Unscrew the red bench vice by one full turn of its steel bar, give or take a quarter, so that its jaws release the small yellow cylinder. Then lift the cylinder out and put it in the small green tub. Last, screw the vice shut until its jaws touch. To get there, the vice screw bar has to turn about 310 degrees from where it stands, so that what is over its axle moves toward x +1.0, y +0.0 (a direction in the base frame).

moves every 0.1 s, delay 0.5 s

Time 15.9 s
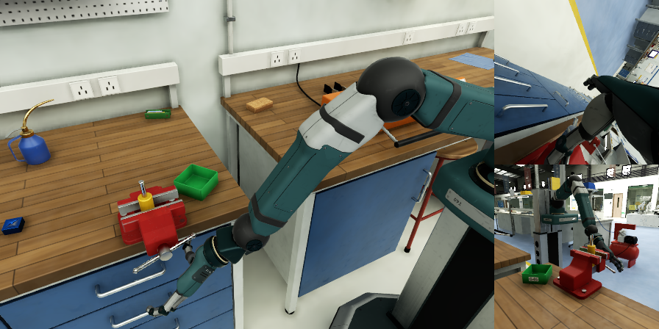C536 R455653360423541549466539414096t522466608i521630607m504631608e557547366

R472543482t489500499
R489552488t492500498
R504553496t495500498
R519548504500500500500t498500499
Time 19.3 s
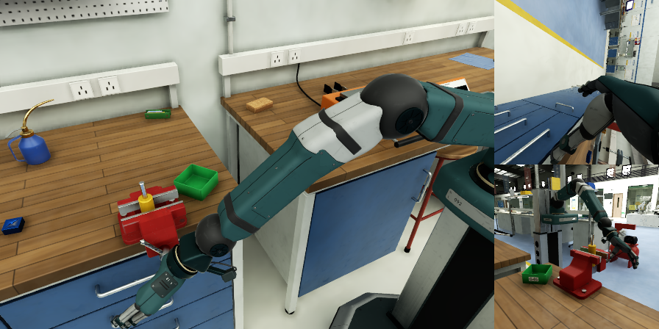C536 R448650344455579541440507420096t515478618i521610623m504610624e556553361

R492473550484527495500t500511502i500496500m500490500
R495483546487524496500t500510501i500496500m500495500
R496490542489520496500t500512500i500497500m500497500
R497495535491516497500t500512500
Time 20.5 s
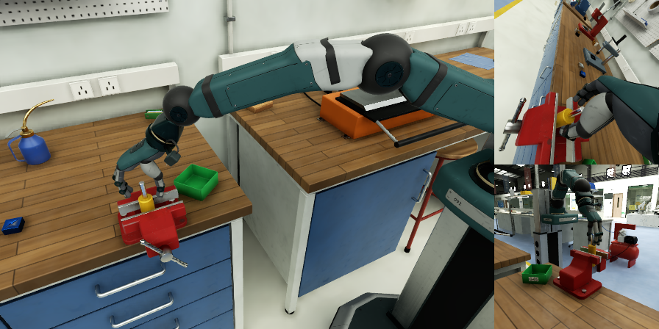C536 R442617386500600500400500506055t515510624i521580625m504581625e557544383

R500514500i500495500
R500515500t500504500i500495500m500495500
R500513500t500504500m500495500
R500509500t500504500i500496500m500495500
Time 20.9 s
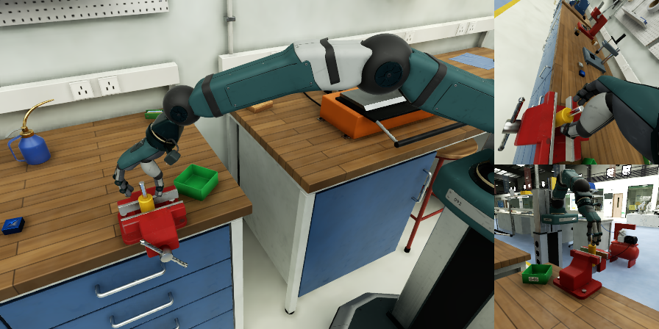C536 R442617386500600500400500506054t515513624i521581625m504582625e557544383

R500504500t500504500i500496500m500495500
Rt500504500i500496500m500495500
R500500500t500504500i500496500m500495500
Rt500505500i500496500m500495500
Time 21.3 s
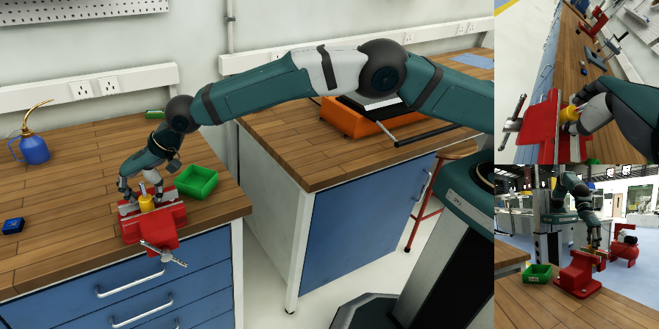C536 R442623386500600500400500506041t515519625i521574625m504575625e556546383

Rt500505500i500496500m500495500
Rt500501500i501500500m499500500
Rt500508498i500496499m500498499
Rt501515496i500492498m500496498
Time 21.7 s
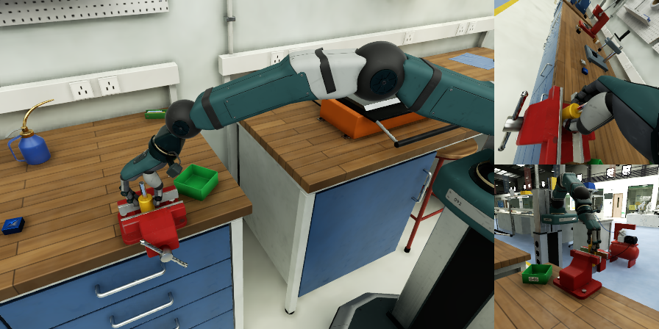C536 R442625386500600500400500506031t515523625i521569625m504569625e556547383

Rt501519495i499489497m501494498
Rt501518495
Rt501519495i499488497m500493498
hold
hold
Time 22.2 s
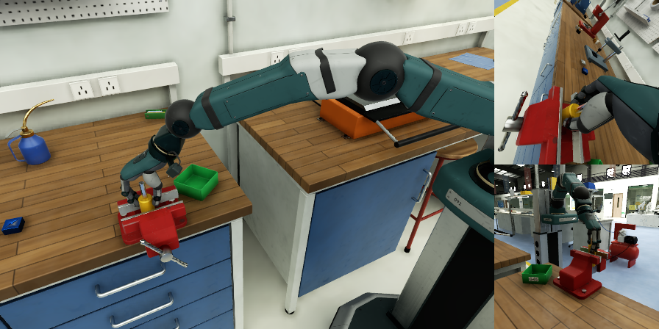C536 R442625386500600500400500506027t516525625i521567625m504566625e556547383

hold
R500500499
R500500498
hold
hold
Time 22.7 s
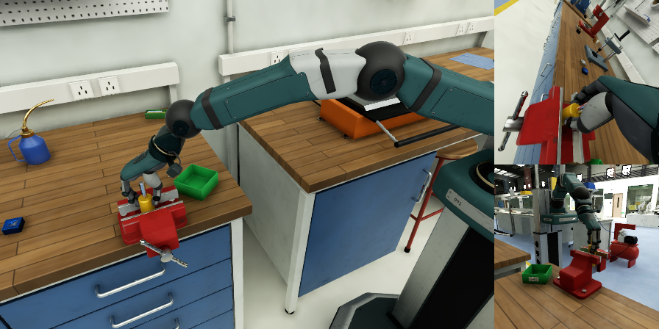C536 R442625386500600500400500506024t515526624i521566625m503566625e556547383

hold
R500491500
R500481501
R500467501500500501500
R500458501
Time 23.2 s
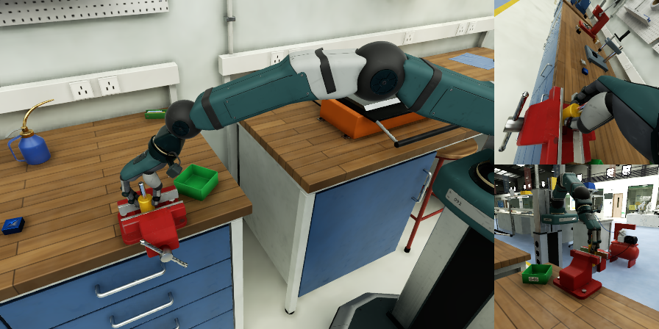C536 R442625386500600500400500506024t515527624i521566625m503566625e556547383

R500454501
R501455503500501500500
R506462513500502500500
R512474525500504500500
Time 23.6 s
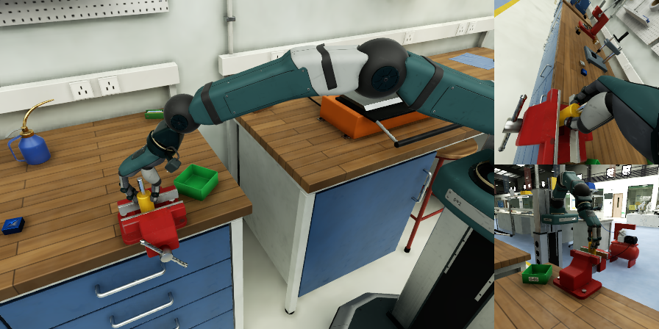C536 R442620386500600500400500506024t515527624i521566625m503566626e556546383

R516488535500505500500
R517500539500506500500
R517509540500506500500t503518495i499488496m501492497
R518514540500506499500
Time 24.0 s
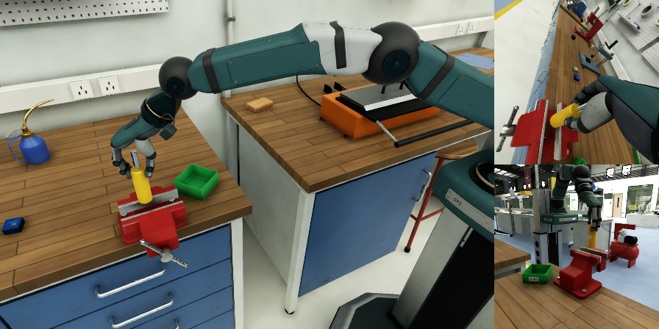C536 R442602387500600500400500507024t515527624i521566625m503566626e559540383

R518518539500506499500
R517521537500506500500
R516523536500506500500
R516524536500506500500
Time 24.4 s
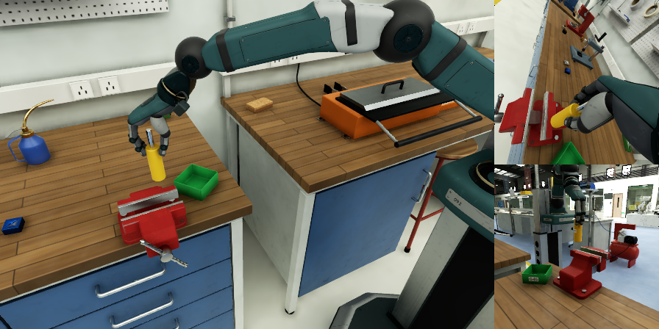C536 R449599402499600500401499515024t515527624i521566625m503566626e564532388

R515524534500506500500
R515524533500505500500
R513521530500505500500
R511518525500504500500
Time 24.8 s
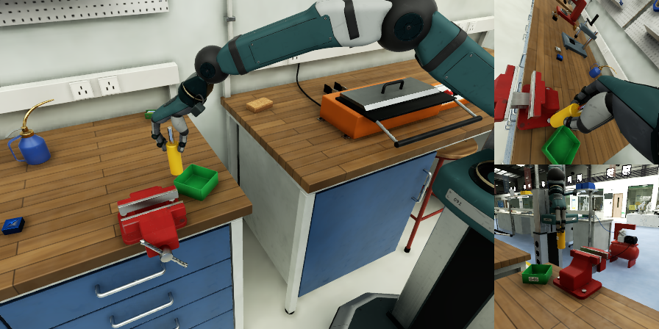C536 R456607417500600500403500523024t516526625i521566625m504565625e567529394

R510514521500503500500
R508510516500502500500
R505504509
R502501503
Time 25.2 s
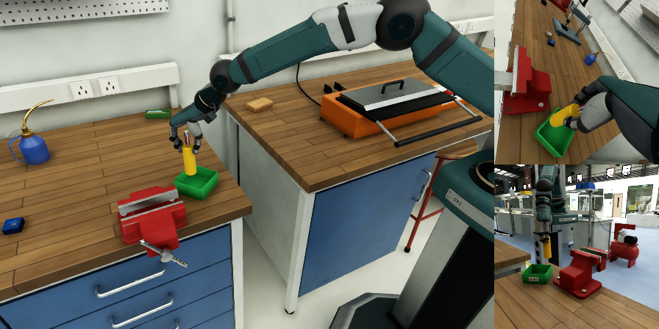C536 R462618431500600500405500531024t516526625i521566625m504565625e568531400

R500498500500500500500
R500498500
R499499501
R495505502t500519494
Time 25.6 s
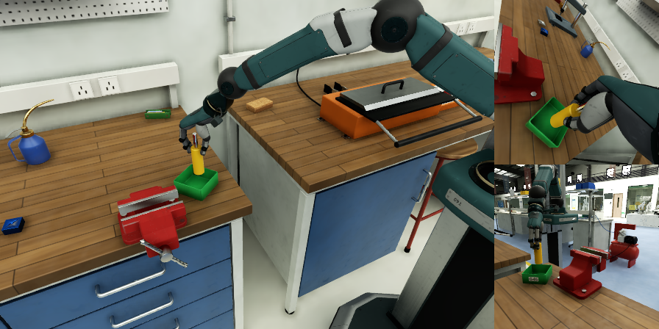C536 R465624439500600500407500536024t516526625i521566625m504565625e568533404

R491512502
R492520502
R494523501500500501500
R498522500
R499519500
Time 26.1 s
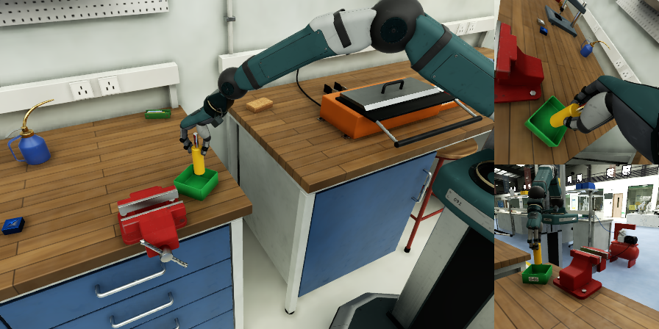C536 R465624439500600500407500536024t516526625i521566625m504565625e567533404

R500514500
R500510500t501514497i500491498m501495498
R501505500t500505499i500497499m500498499
Rt500499500i500501500m500501500
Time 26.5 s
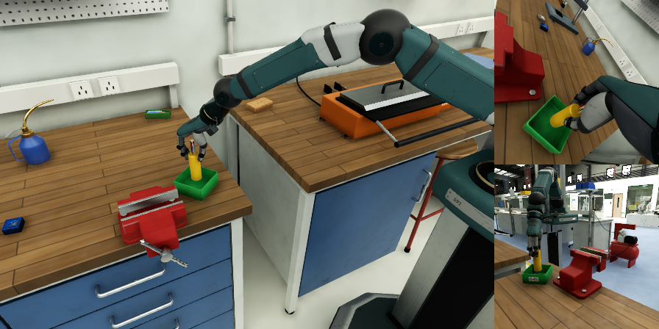C536 R462632440500600500407500536024t515526624i521566625m504565625e564540405

Rt500497500i500503500m500503500
Rt500495500i500505500m500505500
Rt500484500i500517500m500518500
Rt500484500i500516500
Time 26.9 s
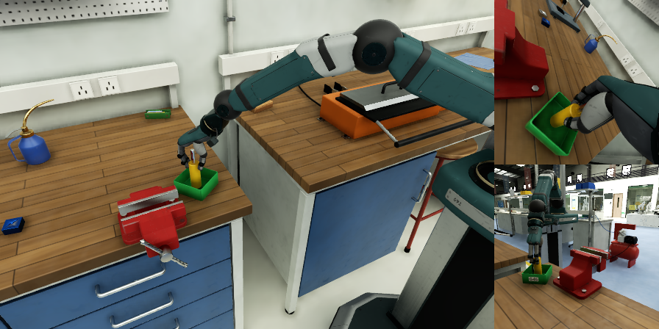C536 R461639440500600500407500536025t515526624i521566625m504566625e562544406

Rt500489500m500512500
Ri500504500
Rt500500499
Rt500501500
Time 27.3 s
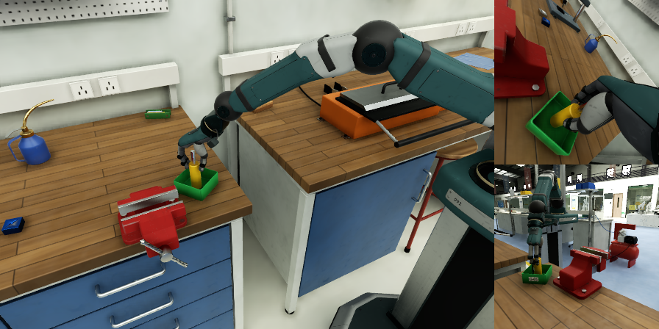C536 R462639440500600500407500536031t515523625i521569625m504569625e562544406

hold
hold
R500487500t500488500i500511500m500512500
R500473498501499500500t501477498i500517500m500523499
R502461490503495500500t500471493i500532490m500530493
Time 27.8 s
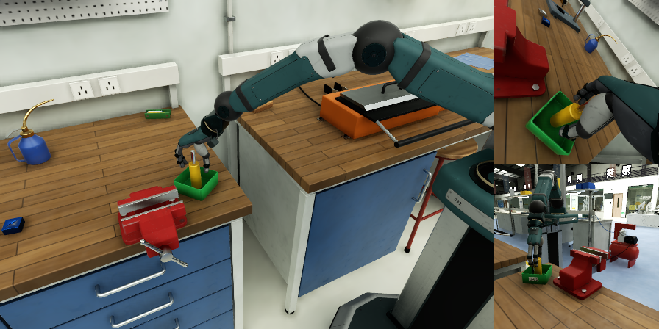C536 R462639440500600500407500536061t515509625i521585626m504585626e562544406

R503457478506490500500t501471488i500534482m500535482
R505462461511482501500t500475484i500526483
R507474446516474502500t499484488
R509486436519470502500t500493493i500505495
R509495434520468502500t500497496
R508503434521468503500
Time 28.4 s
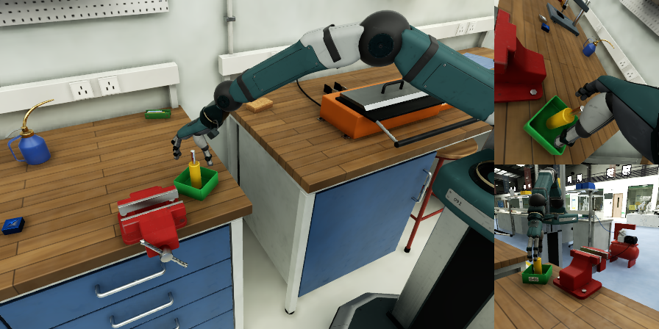C536 R462630439499600502406499533096t515489623i521604625m504606624e565538404

R508510433522467504500
R507519435523467504500
R506527438524468504500
R504536444524470504500
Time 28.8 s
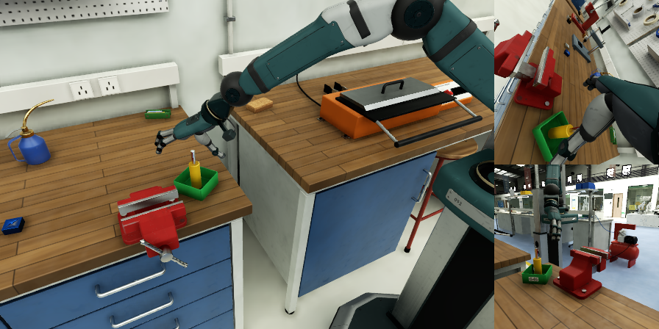C536 R464618419492597522400492498096t515465608i521629608m504630608e571523394

R502543449523472504500
R500549455522474504500
R499552461521476505500
R498550467519479505500
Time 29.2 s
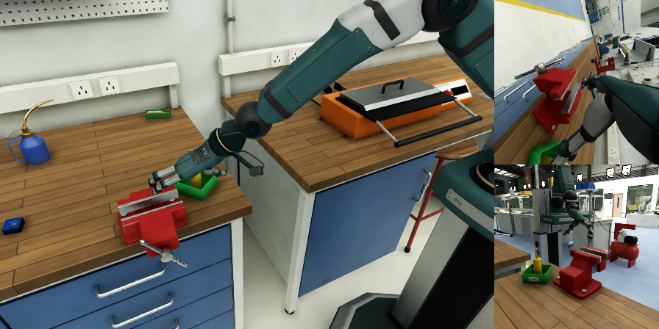C536 R467621393471585544413496451096t515464606i521630607m504631608e573519382

R499545471517482504500
R499539476514485504500
R499533480512488503500
R499526484509491502500
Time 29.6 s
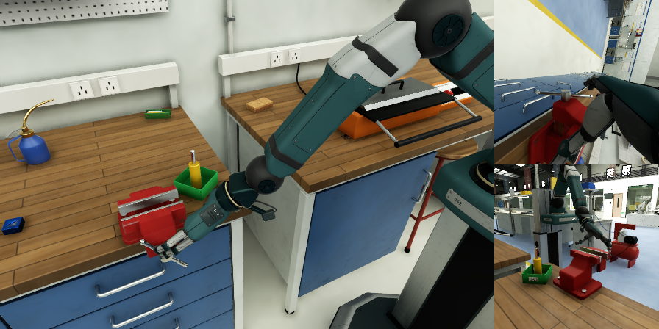C536 R467637373446566552440514421096t515464606i521630607m504631608e566528373

R499519488507493502500
R500510493
hold
R500500499500500500500
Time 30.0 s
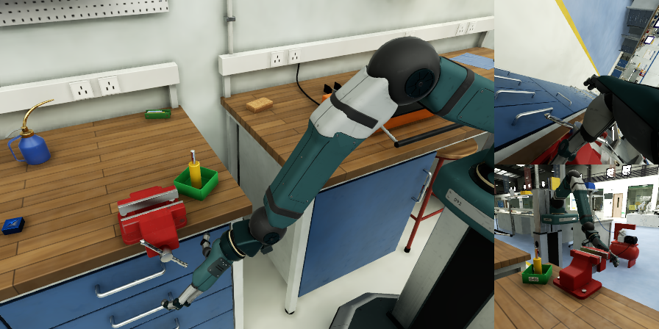C536 R466656361428549550461532414096t515464606i521630607m504631608e558543366

hold
R498501501
R487504508500502500500
R476508514500503500500
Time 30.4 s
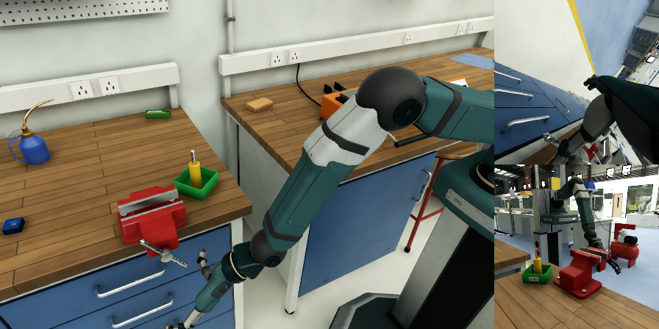C536 R465664356422541547470540414096t515464606i521630607m504631608e556551363

R473512511
R477514504500501500500
R479517497
R477519491500499500500
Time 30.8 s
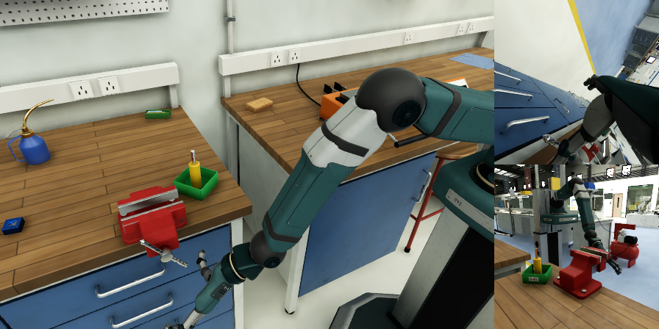C536 R464665356422541547469540414096t515464606i521630607m504631608e556551363

R466516483500498500500
R457509476500498501500
R455491473499497501500
R459474474t498501501
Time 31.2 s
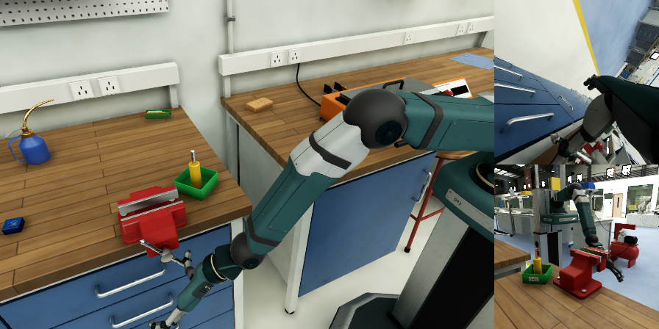C536 R454670360423541549467540415096t515463606i521630607m504631608e553561366

R471456480500498501500t497501501
R484447487t495501501
R502442496
R519445506t493500499
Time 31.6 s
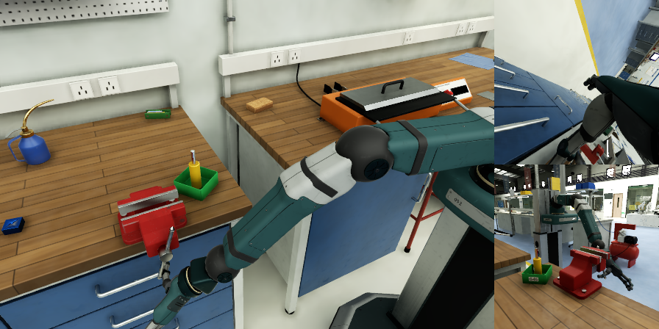C536 R439675354422541548468540414096t517463606i521630607m504631608e552577364

R534458516500501500500t493498497
R543474525500502500500t493495495
R547496530501503500500t496493494
R546515530501503500500t499491493
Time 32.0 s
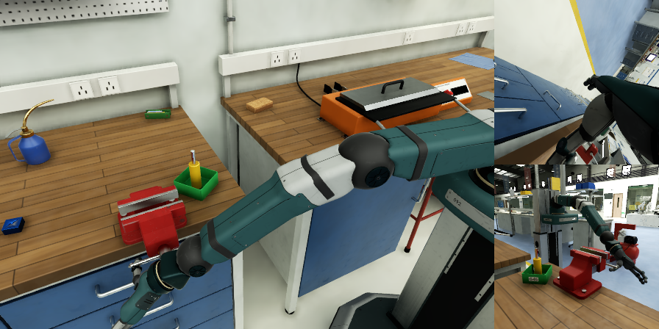C536 R429658348421541546470539413096t519465608i521630607m504631608e552579362

R538534528t503490492
R526548525500503500500t506490492
R507557517t509492494
R491558506t513494496
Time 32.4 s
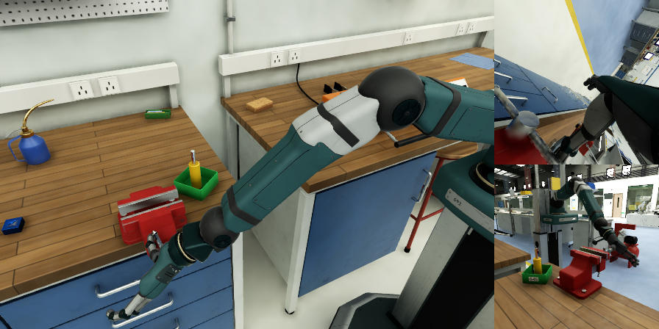C536 R443643353421540547468538413096t511470611i521630607m504631608e556551364

R473552492499500500500t515494497
R460540482498499501500t517494497
R453521471498498501500t512495496
R453498467499497501500t505496497
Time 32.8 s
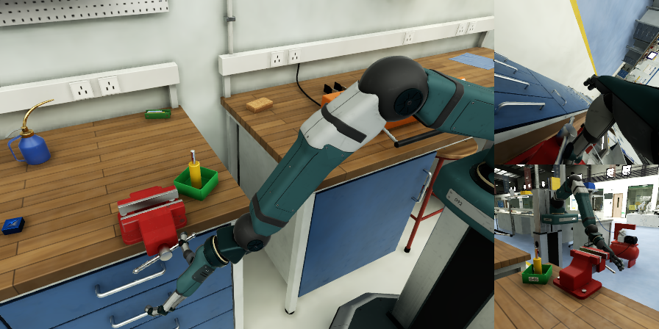C536 R456657361422539549466540415096t503464604i521630607m504631608e556548366

R459475470499497501500t502497497
R468461477t496497498
R483449486t493498498
R498443494t491498499
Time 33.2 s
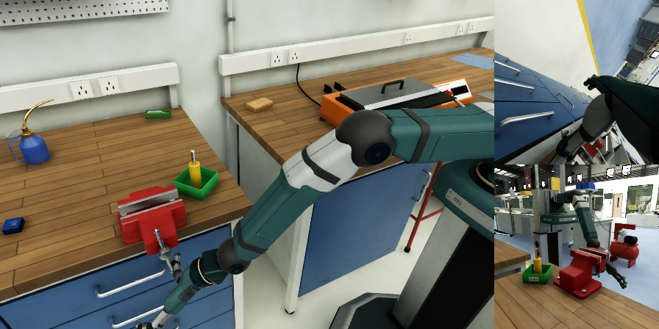C536 R444675360422539549466539415096t520462605i521630607m504631608e551571366

R516446506501500501500t490498499
R531455517501501500500t489498498
R543473525501502499500t489497497
R548490530501503499500t493494494
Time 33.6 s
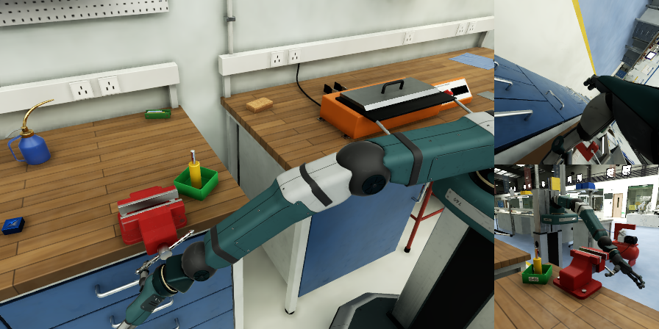C536 R429664350421539547468538413096t526462604i521630607m504631608e552584363

R547512531501503500500t495493493
R542530531501503500500t500491491
R528547529501504500500t503492492
R511556523t507493493
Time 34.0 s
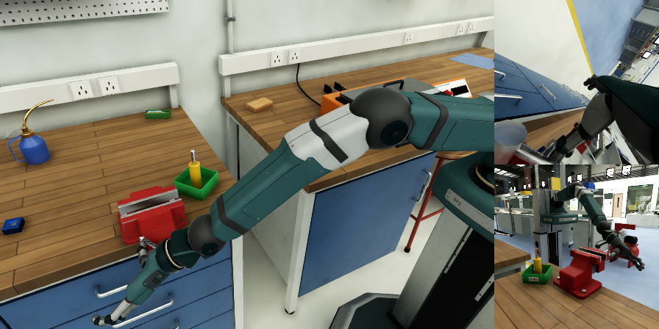C536 R436644351420538547467537413096t518466609i521630607m504631608e554559363

R493558510t510494495
R478555496499500500500t512494495
R463543485498499501500t512494495
R453527474498498501500t512494495
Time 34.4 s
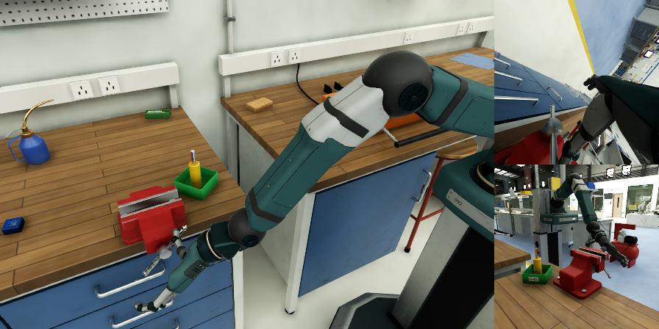C536 R454650359421537549465538414096t505465606i521630607m504631608e557546366

R453502467499497501500t508495495
R458481467499497500500
R467462475499498500500
R479450483500498500500t498496495
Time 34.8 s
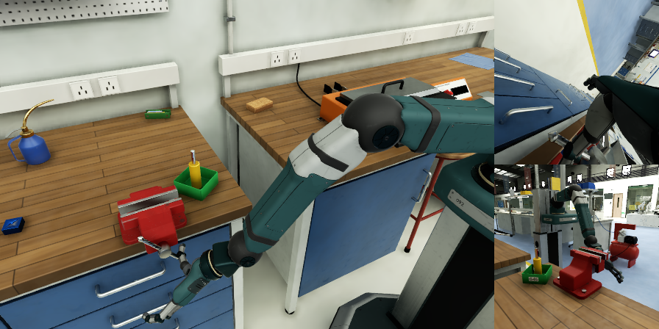C536 R449670363422536551463539416096t510463604i521630607m504631608e552563367

R496444492500499501500
R513444503
R529453516501501500500t495496495
R541467525501502500500t494495494
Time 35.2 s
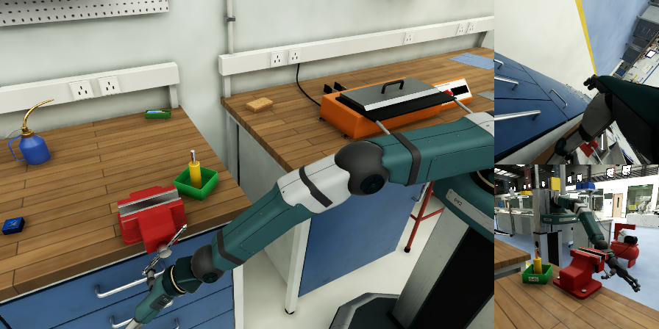C536 R431669353420537548465537414096t522462604i521630607m504631608e552585365

R548488530501503500500t493494493
R550506533501503499500t495493492
R542528533501504499500t499493492
R530543530t502493493
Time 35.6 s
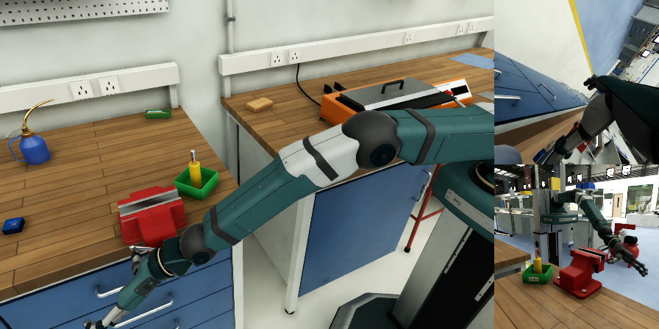C536 R431648350419536547466536413096t522463606i521630607m504631608e552569363

R513554520500503500500t505493494
R498558509t508493494
R483552498499500501500t510493494
R474542489t511493494
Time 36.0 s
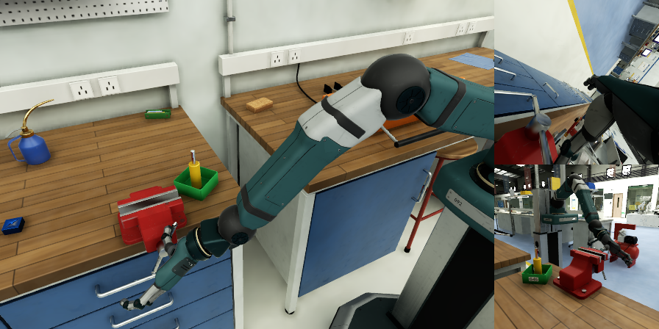C536 R449645358420535549464536414096t510464605i521630607m504631608e557547366

R472527481t511493494
R478513480499498500500t507494494
R488503486
hold
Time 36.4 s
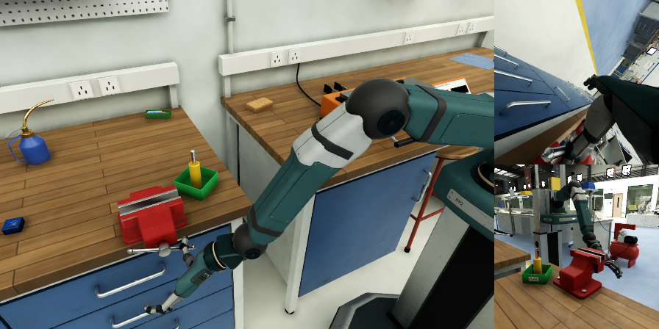C536 R452664365421535551462537416096t506464604i521630607m504631608e553557368

Rt499495494
Rt498495494
Rt497495494
hold
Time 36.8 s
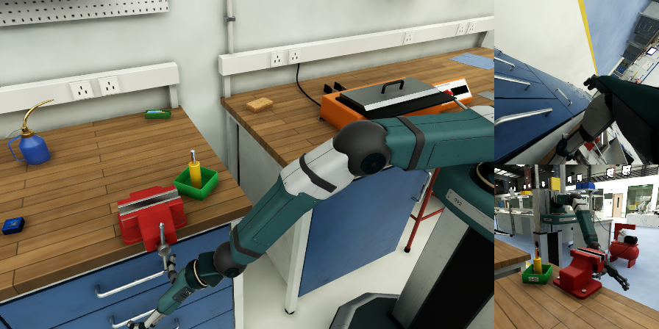C536 R442674361421535550462536415096t519462604i521630607m504631608e551576367

R494500496t497495494
R482500491500499501500
R471493485t497495494
R464481482500498500500
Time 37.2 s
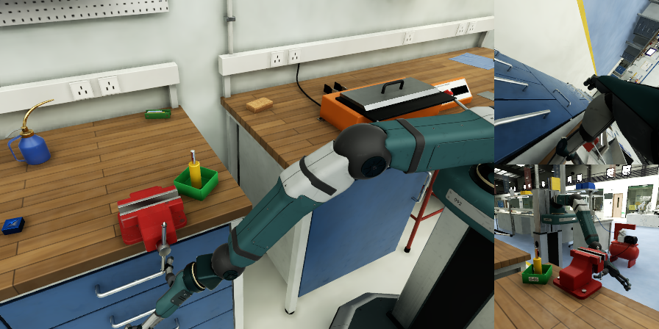C536 R442674360420535549463536414096t518462605i521630607m504631608e551577366

R468466483500498500500
R478453486t497495495
R493446492
R509444501
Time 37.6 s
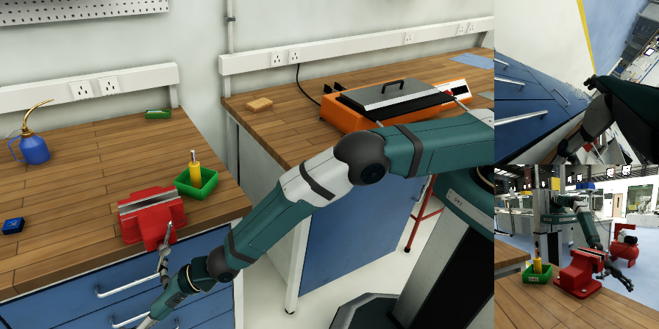C536 R437674357420534549463535414096t516462605i521630607m504631608e551580366

R525452511501501500500
R538464520501502500500t495495494
R545482527501503500500
R548500530501503500500
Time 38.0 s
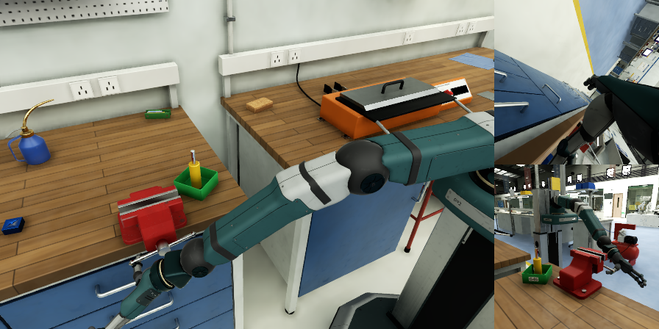C536 R426660352419534547464535413096t517462605i521630607m504631608e552584364

R544520533501504500500t500493493
R533537531t503493494
R518550523500503500500t505494494
R502556512t508493494
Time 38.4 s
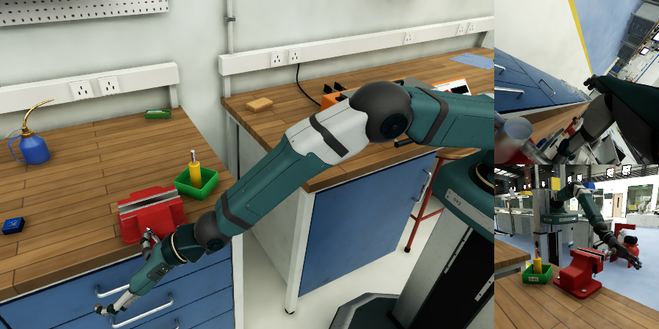C536 R437643355419534548463534413096t514465607i521630607m504631608e554557365

R486554500499501501500t511493494
R471548489499499501500t512493494
R460534479498498501500t513493494
R454515469498497501500t509494494
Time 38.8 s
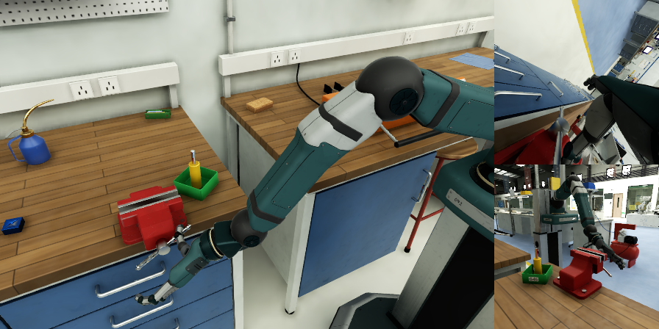C536 R453652364420533550461535415096t506464604i521630607m504631608e556549368

R455493467499497501500
R460474472499497501500t501495494
R470460480t499495494
R483449486t498495495
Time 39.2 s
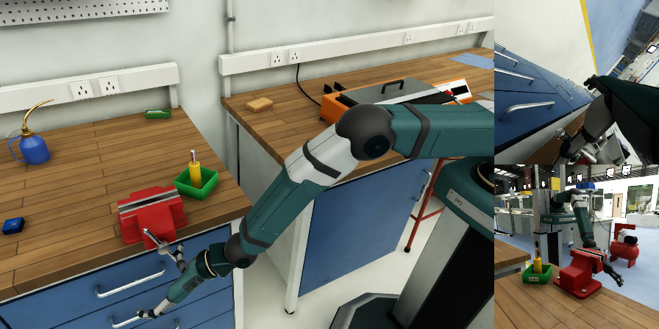C536 R445672366421532551460536416096t515463604i521630607m504631608e551569369

R499445494t497495495
R515445506
R531456517501501500500t494495495
R542470525501502500500t493495494
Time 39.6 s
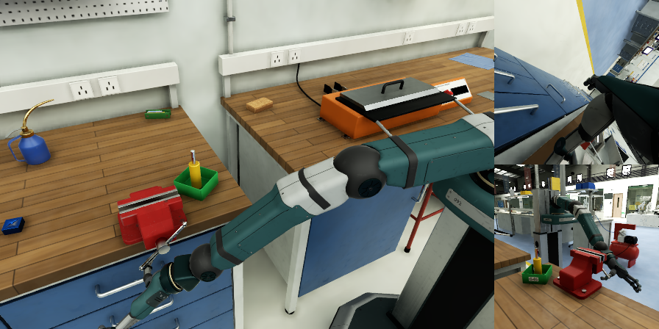C536 R428667355419532548462534414096t522462604i521630607m504631608e552588366

R547489530501503500500t491494493
R548508535501504500500t492493491
R540528534501504500500t496493492
R528543528t501493493
